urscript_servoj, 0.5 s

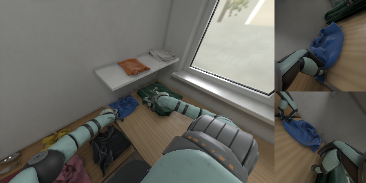R joints -14 56 0 115 53 -54 37, 384 -424 922, 14 0 -99, 99 0 14, 37, tips 12 15 105, 18 64 106, 4 64 106. L joints 70 -8 -86 43 52 -41 66, 474 -206 864, 0 -10 -99, -82 57 -6, 1, tips 14 -31 105, 18 -44 106, 4 -44 104. Torso joints 352. Base. Head -40 40. Camera 73 -57 1490, 56 -49 -66, -64 -77 2
servoj([-0.2458, 0.9801, 0.0061, 1.9985, 0.9168, -0.9355, 0.6391]) # right
rq_move(139) # right
set_thumb([0.012, 0.015, 0.105]) # right
set_index([0.018, 0.064, 0.106]) # right
set_middle([0.004, 0.064, 0.106]) # right
servoj([1.2145, -0.1468, -1.4968, 0.7546, 0.9069, -0.7223, 1.1511]) # left
rq_move(252) # left
set_thumb([0.014, -0.031, 0.105]) # left
set_index([0.018, -0.044, 0.106]) # left
set_middle([0.004, -0.044, 0.104]) # left
set_torso([0.352])
set_base([0.000, 0.000, 0.0000])
set_head([-0.6989, 0.7001])

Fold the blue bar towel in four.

servoj([-0.2484, 0.9813, 0.0091, 2.0033, 0.9171, -0.9378, 0.6418]) # right
servoj([1.2691, -0.0412, -1.4896, 1.0206, 0.8881, -0.9635, 1.4005]) # left
rq_move(255) # left
set_thumb([0.015, -0.052, 0.097]) # left
set_index([0.016, -0.028, 0.099]) # left
set_middle([0.004, -0.040, 0.102]) # left
set_head([-0.6971, 0.7001])
